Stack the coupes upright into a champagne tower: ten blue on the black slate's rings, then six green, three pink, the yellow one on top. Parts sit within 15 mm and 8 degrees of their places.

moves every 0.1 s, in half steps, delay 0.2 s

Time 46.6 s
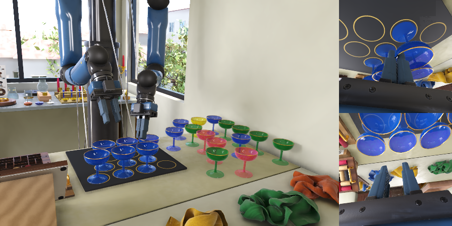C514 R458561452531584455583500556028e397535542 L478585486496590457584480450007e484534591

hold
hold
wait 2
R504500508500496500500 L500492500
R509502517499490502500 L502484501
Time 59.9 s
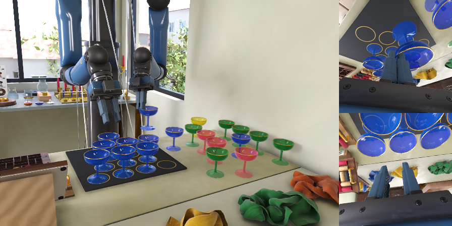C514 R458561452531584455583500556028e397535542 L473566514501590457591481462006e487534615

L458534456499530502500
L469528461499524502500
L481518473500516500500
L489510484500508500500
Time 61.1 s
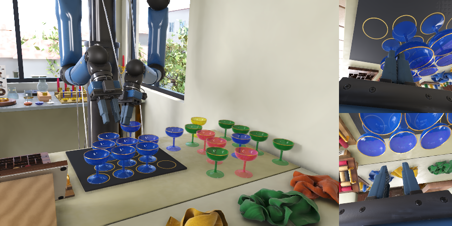C514 R458561452531584455583500556028e397535542 L460577500488590459574481436006e485535602

L501530496
L498522499500500500522
L500512500
L500504500
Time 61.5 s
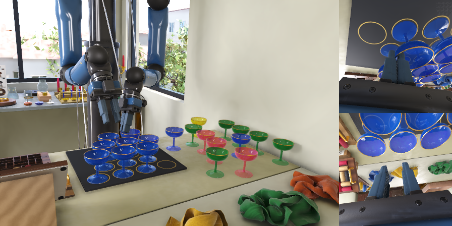C514 R458561452531584455583500556028e397535542 L460585498488590459574481436006e484535601

hold
hold
hold
hold
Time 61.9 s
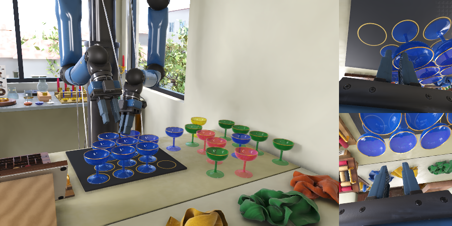C514 R458561452531584455583500556028e397535542 L460586498488590459574481436025e484535600

hold
L500500500
hold
L500500500
hold
L500498500
L500490500
L500478500
L504458501500498500500
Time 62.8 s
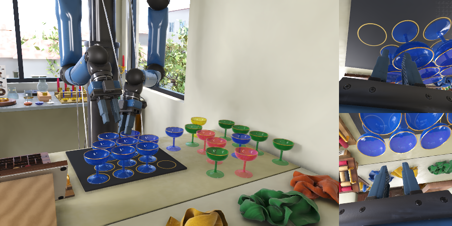C514 R458561452531584455583500556028e397535542 L460585498488590459574481436028e484535600

L512444501499494502500
L535440504500482503500
L558444507502470507500
L571458506501466508500
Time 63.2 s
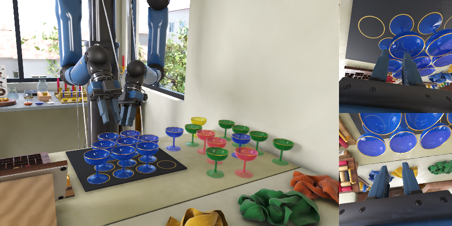C514 R458561452531584455583500556028e397535542 L462576499489590458577481439028e484535601

L572470507501464508500
L572478507500464507500
L571484506500464507500
L570488508500466507500
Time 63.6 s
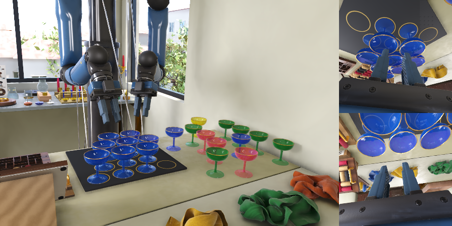C514 R458561452531584455583500556028e397535542 L478567500494590457591487461028e485535602

R502500501 L572490507498466506500
R505500506500498500500 L572494507498464506500
R512502514501496498500 L571496506497464508500
R521506526504494498500 L571498506496464505500
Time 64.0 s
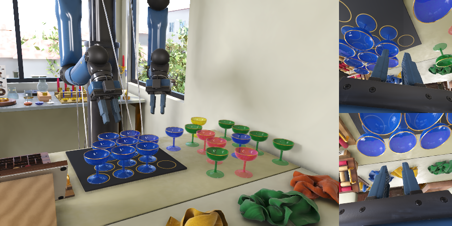C514 R459561453531584455582500557028e397535542 L494564502501589455599493487028e485535604

R529508537506492499500 L572502507496464505500
R538510546507490498500 L571506509496464505500
R542512550507490498500 L570508508495464504500
R542512550507490498500 L571512506495464504500
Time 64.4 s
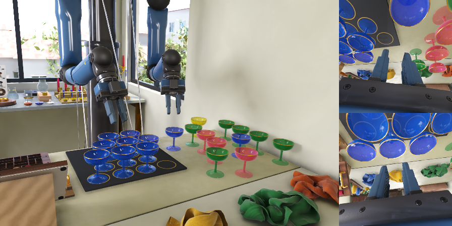C514 R464562459534585459579497561028e396535543 L510564503509588454599498515028e485535605

R542512550506488499500 L571514509495464504500
R543512553507488500500 L571512509494464501500
R543512553507488500500 L572512507494464501500
R542510550506488499500 L572512507494464501500
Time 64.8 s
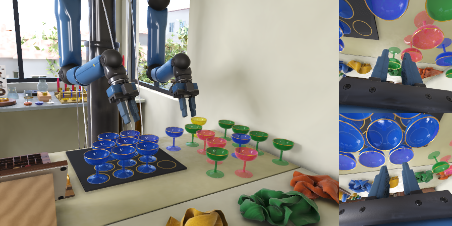C514 R473565471538586467574494567028e395535544 L526567505519587454591502541028e485535604

R542510550506488499500 L571512509494464501500
R544510551507488500500 L570508508494466501500
R543512553507488500500 L570506508494466501500
R541512552506488502500 L571506509493464502500
